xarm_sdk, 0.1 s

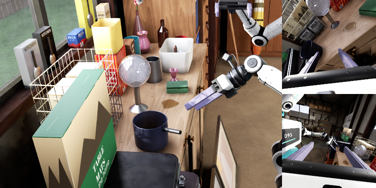R 376 -70 296, -5 100 -7, 100 6 6, 128. L 500 392 88, 80 10 -60, -27 -83 -50, 79. Camera 361 1460 729, 26 -84 -47, -96 -25 -9
right.set_servo_cartesian([375.8, -69.8, 296.2, 140.9, -84.8, 132.2])
right.set_gripper_position(850)
left.set_servo_cartesian([500.1, 391.5, 87.7, -140.2, -39.1, -45.5])
left.set_gripper_position(527)

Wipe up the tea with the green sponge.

right.set_servo_cartesian([375.8, -69.8, 296.1, 140.7, -84.8, 132.4])
left.set_servo_cartesian([505.0, 353.9, 80.7, -144.3, -42.4, -39.8])
